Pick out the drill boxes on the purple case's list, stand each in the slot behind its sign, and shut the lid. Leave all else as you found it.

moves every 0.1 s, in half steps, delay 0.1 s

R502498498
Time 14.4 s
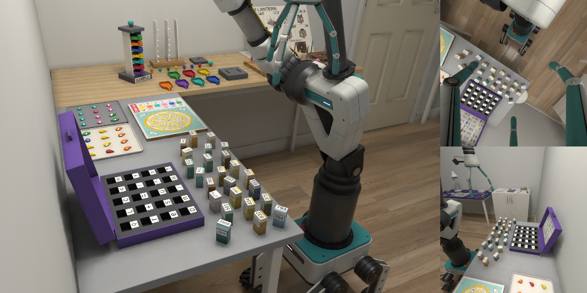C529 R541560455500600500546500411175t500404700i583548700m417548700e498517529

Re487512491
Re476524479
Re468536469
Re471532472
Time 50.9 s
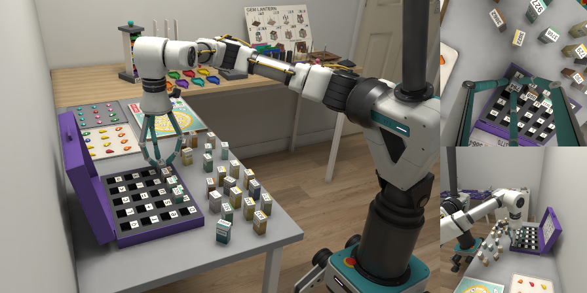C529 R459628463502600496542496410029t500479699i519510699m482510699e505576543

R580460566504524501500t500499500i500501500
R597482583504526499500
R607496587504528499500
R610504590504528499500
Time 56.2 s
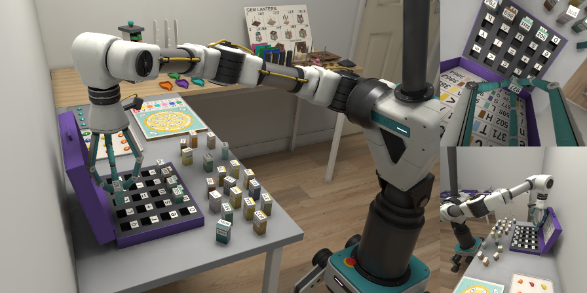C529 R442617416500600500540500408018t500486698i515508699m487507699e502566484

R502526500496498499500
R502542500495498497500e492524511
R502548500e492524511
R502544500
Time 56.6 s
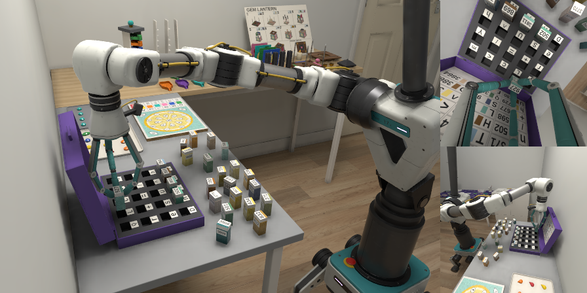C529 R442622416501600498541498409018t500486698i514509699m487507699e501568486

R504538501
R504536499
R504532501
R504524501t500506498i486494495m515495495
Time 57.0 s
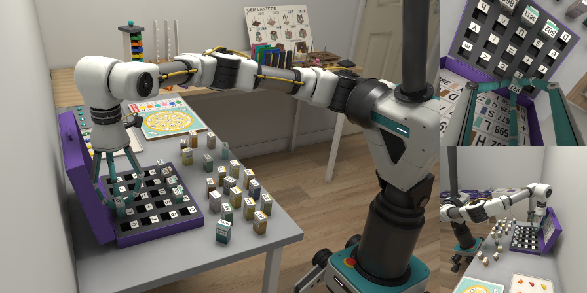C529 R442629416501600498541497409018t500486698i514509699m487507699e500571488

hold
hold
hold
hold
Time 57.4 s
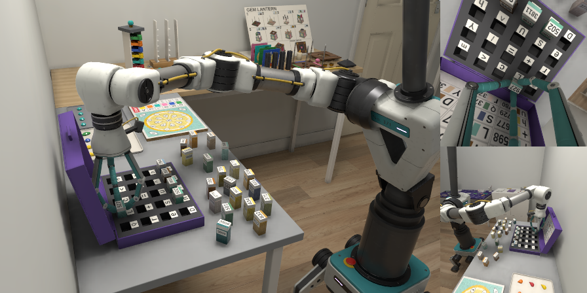C529 R442631416501600497541497409018t500486698i515509699m487507699e499573489

hold
hold
R504500499
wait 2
Rt500503499i493497498m508497498
Rt500501500i500500501m500500501
Rt500499500i501501500m499501500
Rt500498500i501501500m499501500
Rt500497500i501501499m499501499
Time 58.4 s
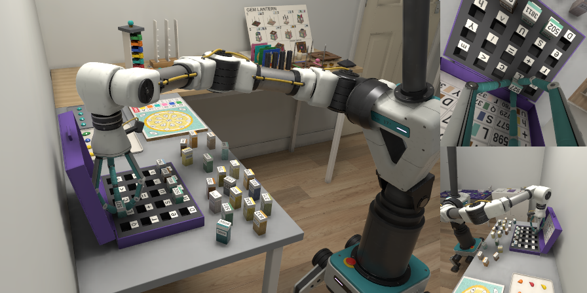C529 R442631416501600497541497409020t500485698i516509700m485508700e499573489

Rt500497500i502501500m498501500
R504496501i502501500m498501500
Rt500498500i501501500m498502500
R504480501t500498501m498502500
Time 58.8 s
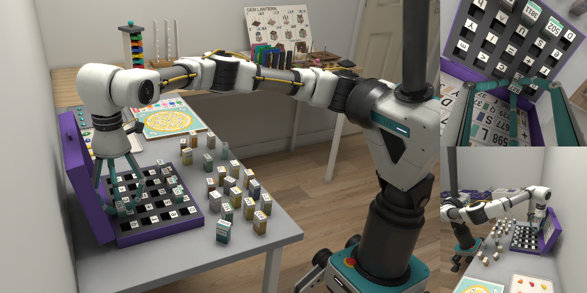C529 R442632416501600498541497409026t500482698i518510699m483509699e499573489

R506452501500498502500t500498501
R529434506500496502500t500498501
R570438516502492502500e498472549
R609460528502490500500e495480585
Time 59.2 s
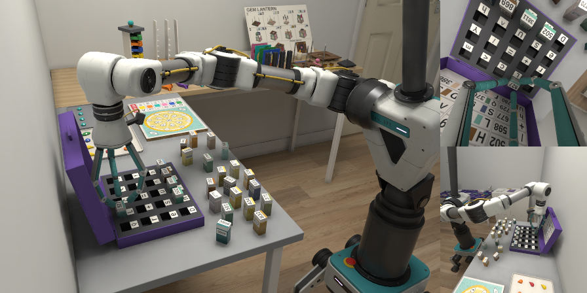C529 R444625417500600497542497409030t500479700i518511699m481511700e500571489

R632482535502490500500i501500501e494490599
R641496537502490498500e497500595
R646502536502490498500e499504586
R646504536502490498500e501502574
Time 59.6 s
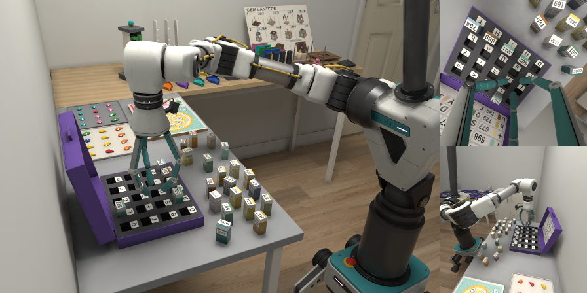C529 R467622423499600499548499412030t500479700i519511700m481511700e499568509

R646504536502490498500e505500566
R640504535502490498500
R624504532502492498500
R593506523502494498500
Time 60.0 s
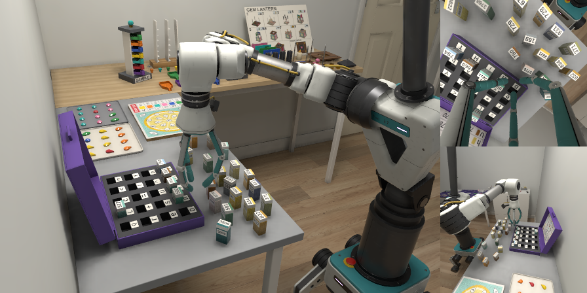C529 R488622428499600499552500415030t500479700i519511700m481511700e500567517

R554512513
R525514505
hold
hold
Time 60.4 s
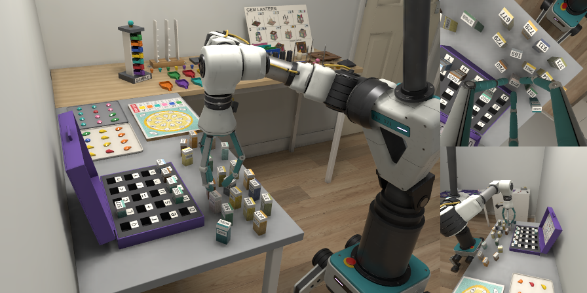C529 R497625431499600500554500416030t500479700i519511700m481511700e500568521

hold
hold
R503518496
R501538496
R501546496500502500500e495522505
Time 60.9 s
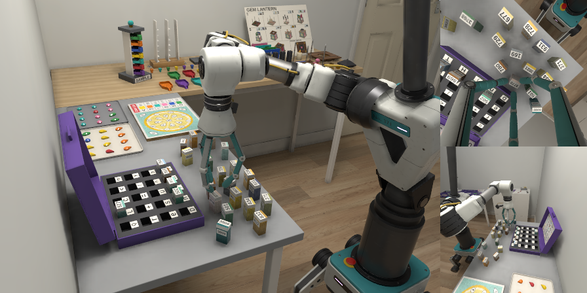C529 R497625431500600500554500416030t500479700i519511700m481511700e500568521

R500538498t500503500i497498500m502499500
R502522498t500505500i495497500m504498500
Rt500506500i495497500m504498500
Rt500501500i498500500m501500500
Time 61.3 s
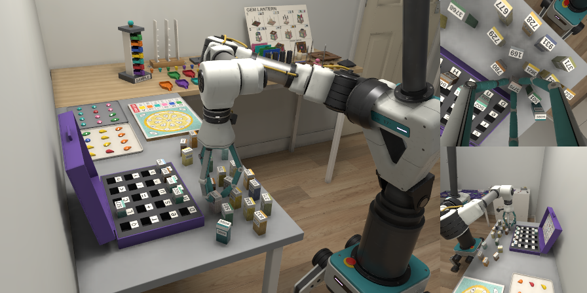C529 R497632430500600500553500415025t500482700i516509700m483510700e499571521

Rt500504498i494497497m505497498
Rt500508497i489494495m511494496
R502492498t500510497i486492495m514492495
R502468498
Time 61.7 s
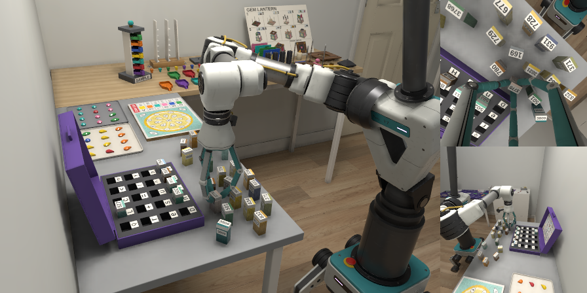C529 R497633430500600500553500415019t500485699i514507699m485508699e499571521

R500438498
R491408494500502500500i487494495
R475396485500504500500
R445416468500508500500e505464456
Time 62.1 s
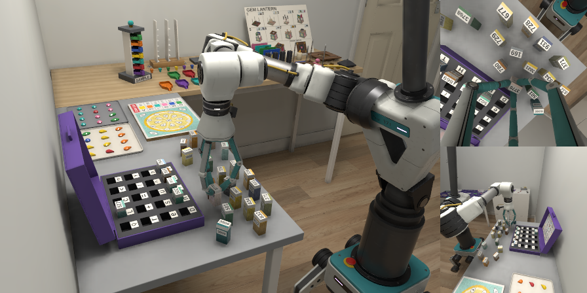C529 R496625430500600500553500415017t500486698i513507699m485508699e500568520

R416448452500510500500e500480439
R395478444500512500500e497494426
R386492440500512500500e495504413
R386498440500512502500m514494495e498508410
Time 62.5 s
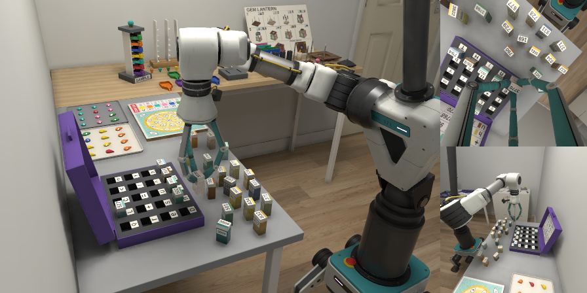C529 R484615423501600500549500413017t500486698i513507699m485508699e500563511

R388500440500512502500e502510402
R399500445499510504500e506508403
R415500454499508504500e508506410
R445506470499506504500
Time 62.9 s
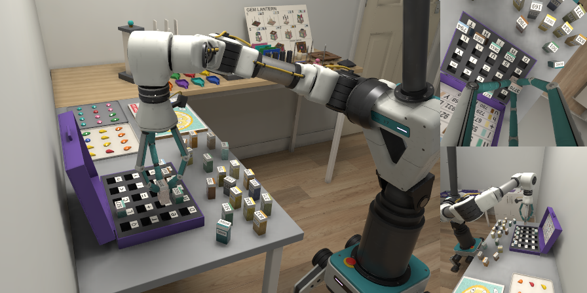C529 R463615413501600500542499409017t500487698i513507699m485508699e501564492

R472510486
R493512496
hold
hold
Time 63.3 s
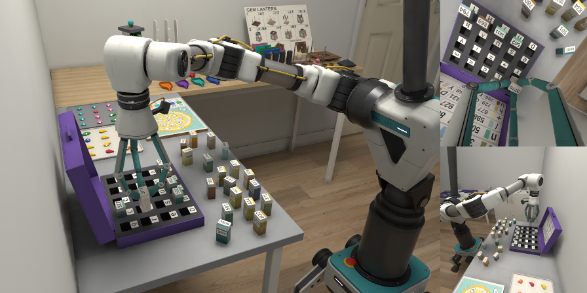C529 R457617410500600500540500408017t500487698i513507699m485508699e501565489

hold
R504496499i486495496m514494495
hold
hold
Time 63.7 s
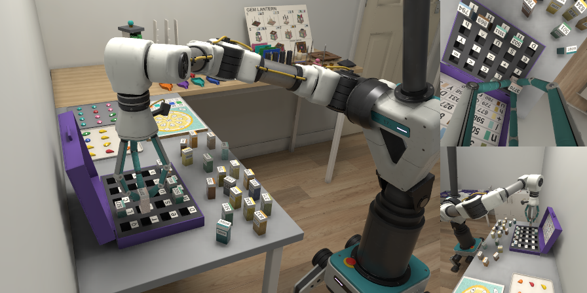C529 R457617410500600500540500408017t500487698i513508699m485508699e501565489

hold
R504496499
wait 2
R504514501498502500500
R504532503496502497500
R502546502496502497500
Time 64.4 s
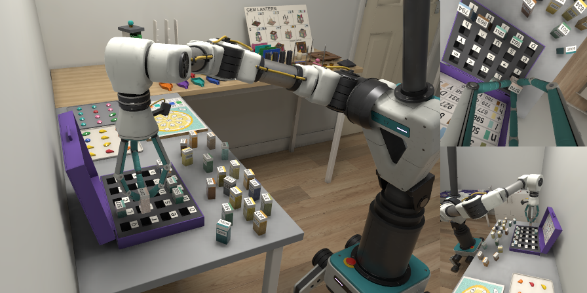C529 R458618410500600499540499408017t500487698i513508699m485509699e501566490

R502546502
R502542500
R504538499
R504534499
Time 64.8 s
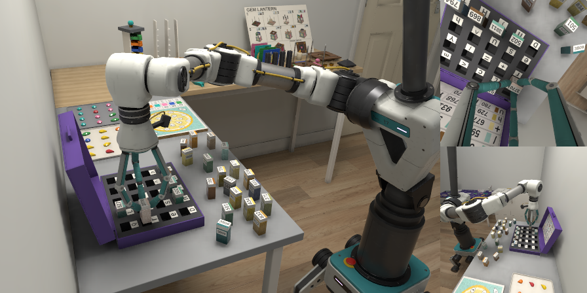C529 R457625410501600498539498408017t500487698i513508699m485509699e500570492

R504530499
R502518500t500506498i485495495m515494495e498508500
R502508500
hold
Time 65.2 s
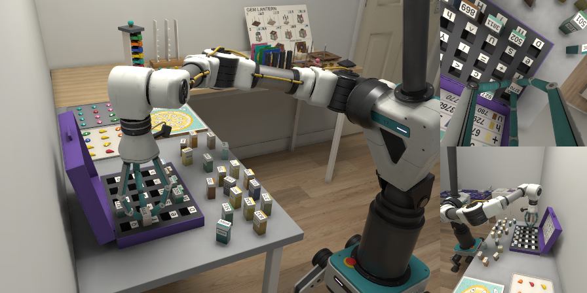C529 R457631410501600498539498408017t500487698i513508699m485509699e499573493

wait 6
Rt500503499i492497498m508497498
Rt500499500i500500501m500500501
Ri501501500m499500500
Rt500499500i501501500m499501500
Rt500498500i501501499m499501499
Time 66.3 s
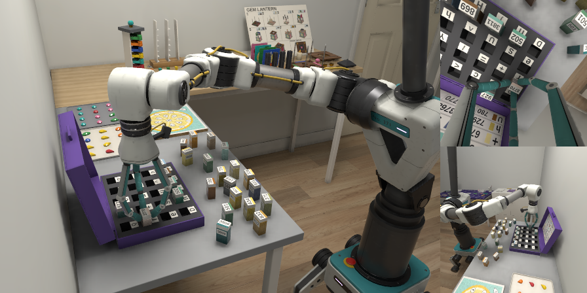C529 R457631410501600498539498408021t500485699i515509700m484509700e499572493

Rt500497500i502501500m498501500
Rt500497500i502502500m498502500
Rt500497500i502502500m499501500
Rt500497501i502501500
hold
R502482500500502500500t500498501
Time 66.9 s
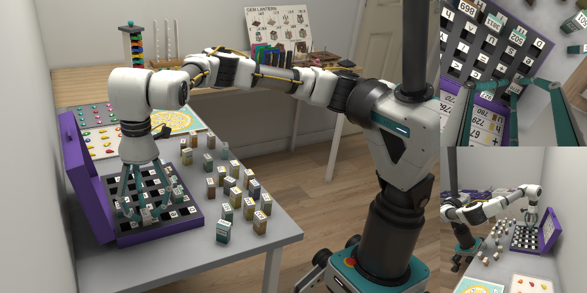C529 R457631410501600498539498408028t500480699i518511700m482511699e499572493

R504454501t500499500
R519436518500504500500m499500500
R546440546502506500500
R570460576502510500500e497482593
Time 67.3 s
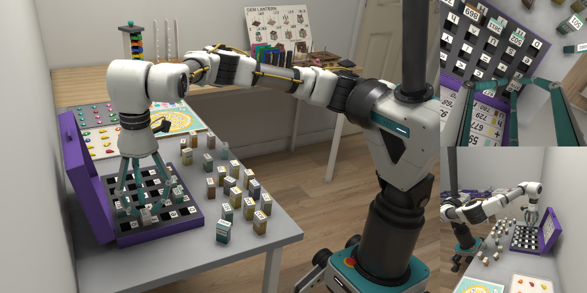C529 R458626411501600498538497408030t500479699i519511700m482511699e499570493

R585478593502510500500e498494618
R594492601502510500500e503500625
R595500603502510500500e508506622
R595504603502512498500e514506619
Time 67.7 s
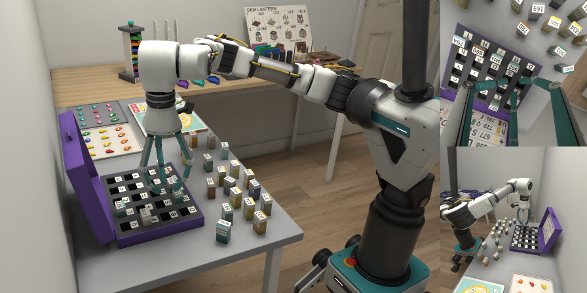C529 R470621424500600498533498406030t500479699i519511700m481511699e499567511

R595504603502512498500e518508610
R598502602502512498500e525508609
R597502604502510498500e529510606
R591502596502510498500e531512598
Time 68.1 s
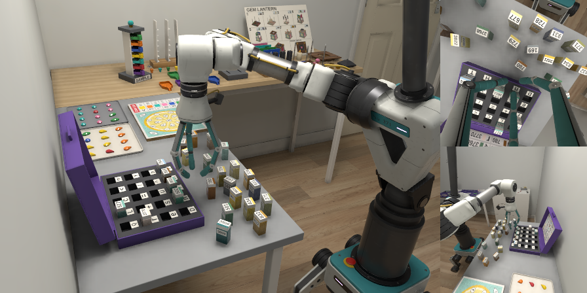C529 R485622442499600499527499404030t500479699i519511700m481511699e502568531

R580502586502508498500e531510586
R560506563502506498500
R537512536
R518512514
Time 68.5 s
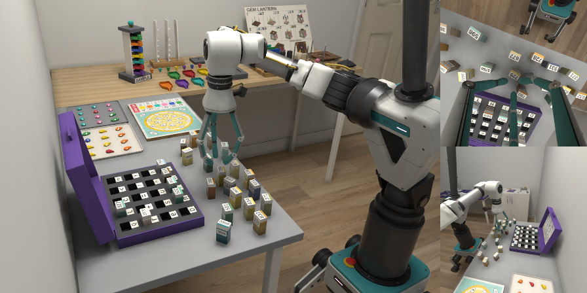C529 R499623457499600499522499402030t500479699i519511700m481511699e508569546

R505510503
hold
hold
hold
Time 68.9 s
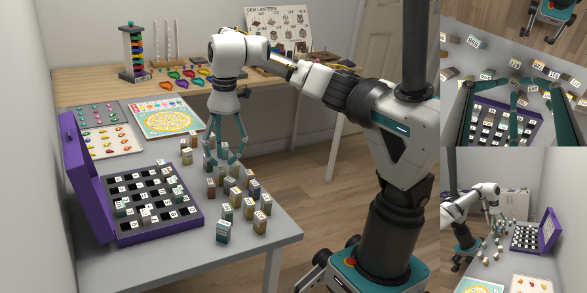C529 R501625459500600500521500402030t500479699i519511700m481511699e508570548

hold
R503518496500502500500
R503538496500504500500
R503546496
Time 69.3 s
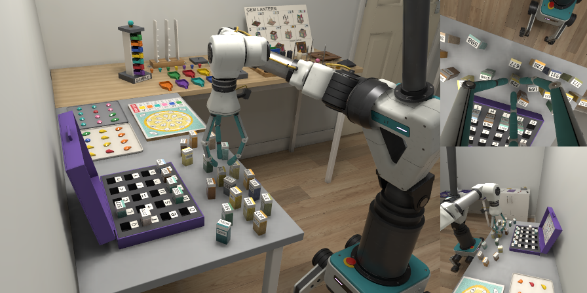C529 R501627459500600500520500402030t500479699i519511700m481511699e508571548

R502538498t500503500i497498500m502499500
R502522498t500505500i495497500m504498500
Rt500505500m504498500
Rt500504500i497498500m504498500
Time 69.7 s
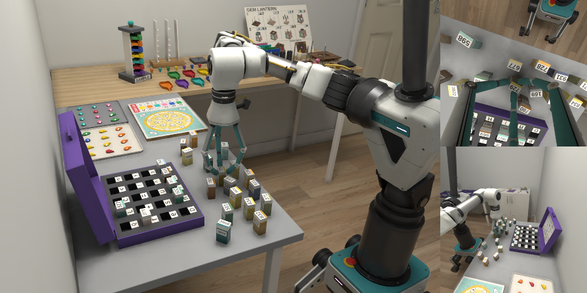C529 R501633458500600500520500402023t500483699i515509700m484510699e508573549

Rt500502499i496498498m503498499
Rt500505498i491495497m508496497
R502492500t500509497i486493495m513493495
R502468500t500509497i486493495m513493495
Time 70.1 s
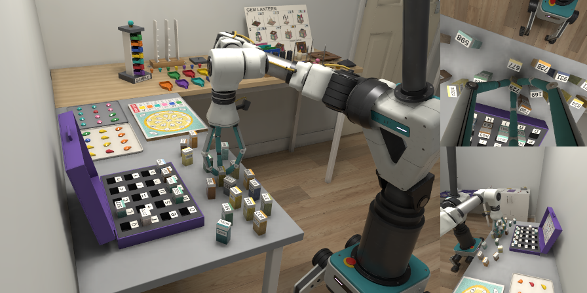C529 R501633458500600500520500402019t500485699i514507699m485508699e508574549

R502440500
R492412498500498500500e504466491
R476400497500494500500e503462486
R443416499500490500500m513494495e498474479
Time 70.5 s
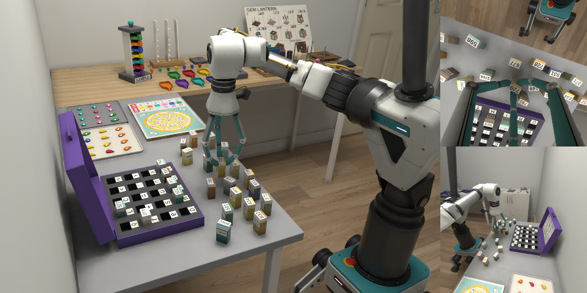C529 R500623458500600500520500402018t500486698i514507699m485508699e508571548

R413444498500488500500e492492478
R388474499502486500500e487502473
R378490499502486500500
R376498499502486502500
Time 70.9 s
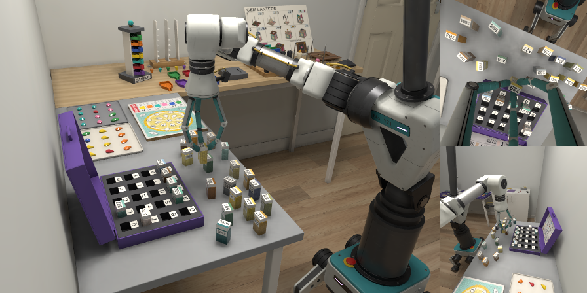C529 R483615458501600500528500404017t500486698i514507699m486508699e507567543

R376498499500486502500
R375498501499486504500
R378498499500486502500
R390500500500488502500e482502447
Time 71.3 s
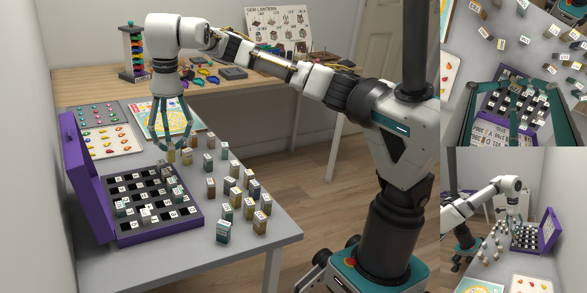C529 R464615458501600500535500406017t500486698i514507699m486508699e504569538

R408500500500490502500
R443504501
R472510498501496504500
hold
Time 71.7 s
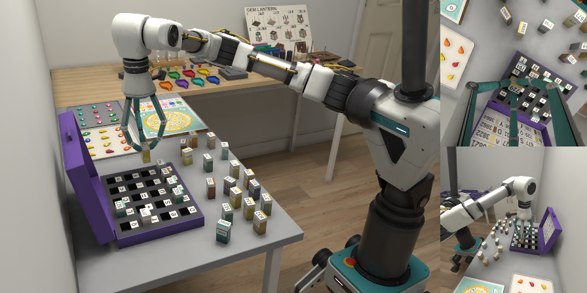C529 R449615459501600500540499408017t500486698i514507699m486508699e502569530

hold
hold
hold
R504516501496502497500t500507498i486494495
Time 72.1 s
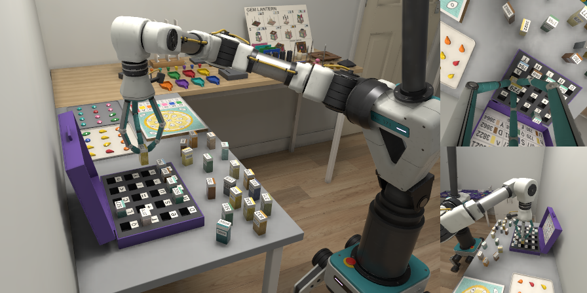C529 R448617458500600500540500409017t500486698i514507699m486508699e502569530

R502534502495502497500
R502548502
R502546502498502498500
R504540499
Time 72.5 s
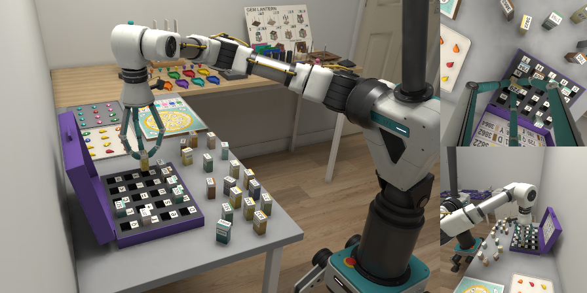C529 R448623459501600498540498408017t500486698i514507699m486508699e501572532

R504538499
R504534499
R502528498e499514504
R502518498i485494495m514495496e500504500
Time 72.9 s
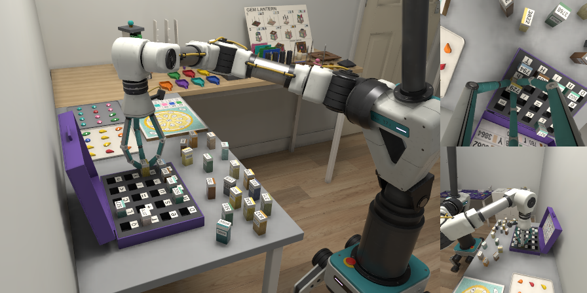C529 R449629459502600498539498408017t500486698i514507699m486508699e501575533

Re500504500
hold
hold
hold
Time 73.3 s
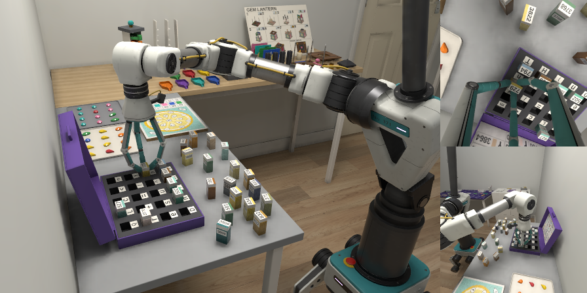C529 R449631459502600498539498408018t500486698i513507699m486508699e501576533

hold
Rt500503499i493497498m507497498
Rt500501500i500500501m501500500
Rt500499500i501500500m499500500
Rt500498500i501501500m499501500
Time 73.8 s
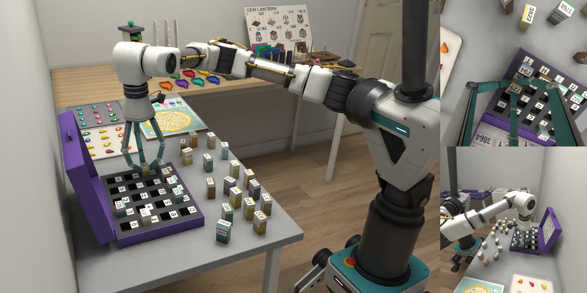C529 R449631459502600498539498408020t500486699i515508700m484509699e501576533

Rt500498500i501501499m498501500
Rt500497500i502502500m498502500
Rm498501500
Rt500497500i502502500
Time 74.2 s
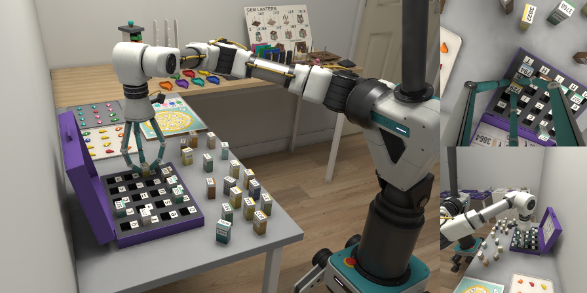C529 R449631459502600498539498408025t500482699i517509700m482510699e501576533

Rt500497501
hold
R504482501
R504458501t500499500
R513440517
R529438547
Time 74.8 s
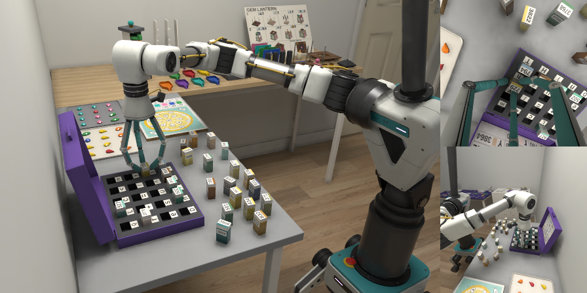C529 R449629459502600498539498408029t500479699i518511699m482511699e501575533

R547454579e527494575
R559476600e539504600
R565492609502500502500
R567500612
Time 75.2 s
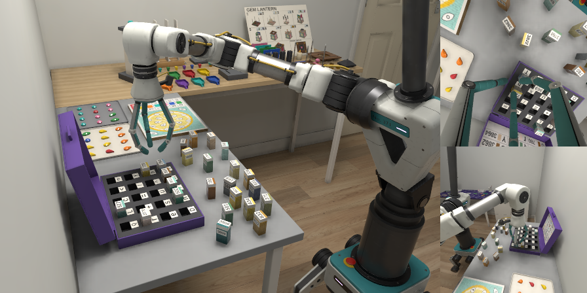C529 R454621469501600498539498408030t500478699i518511699m482511699e505573543

R567502614
R567500612502502500500
R569502612
R569502612
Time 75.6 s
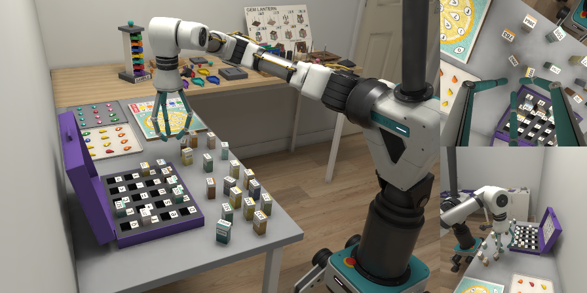C529 R466622490500600499538499408030t500478699i518511699m482511699e518579566

R564502605
R556500593502500500500
R543504570
R526510540
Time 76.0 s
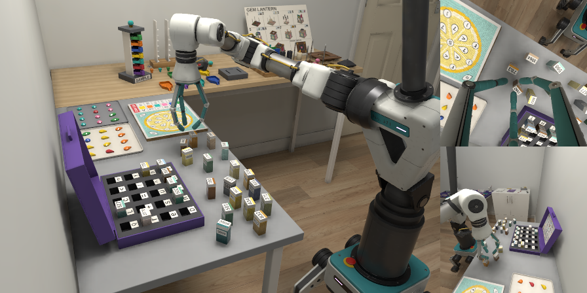C529 R475623506500600499538499408030t500478699i518511699m482511699e527582576

R511514515502500498500
hold
R502502498
hold
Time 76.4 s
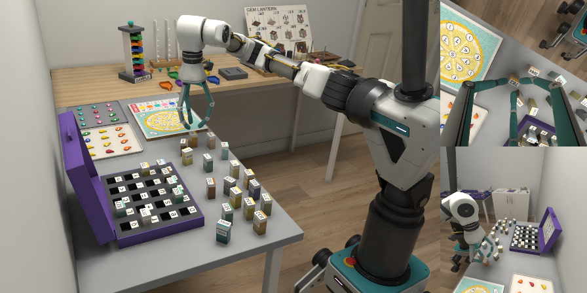C529 R478625511500600500538500408030t500478699i518511699m482511699e531584580

hold
hold
R502518498
R502538500
R502546500
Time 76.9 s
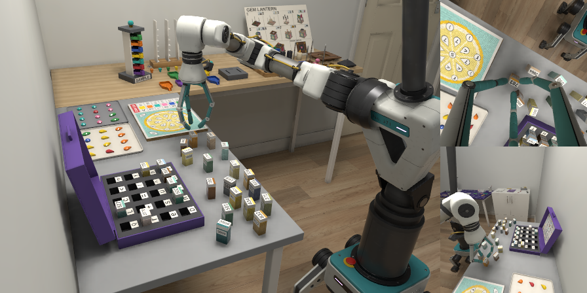C529 R478625511500600500538500408030t500478699i518511699m482511699e531584580

R502538500t500503500i498499500m502499500
R502522498t500505500i496498500m504498500
Rt500505500i496498500m504498500
Rt500504500i496498500m504498500
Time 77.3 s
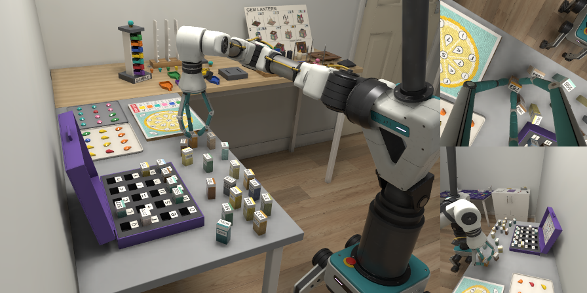C529 R478632511500600500538500408025t500481699i516510699m483510699e532586581

Rt500503499i495497498m504498498
Rt500506497i490494496m509495496
R502492498t500509497i487493495m513493495
R502464498t500508497
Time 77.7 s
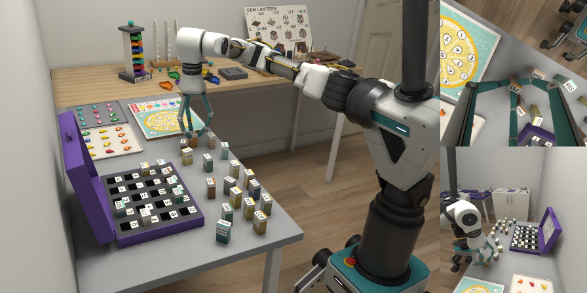C529 R478633511500600500538500408019t500485699i514508699m485508699e532586581

R501434496e487480491
R495404483e473466474
R487396463i487494495
R471418431
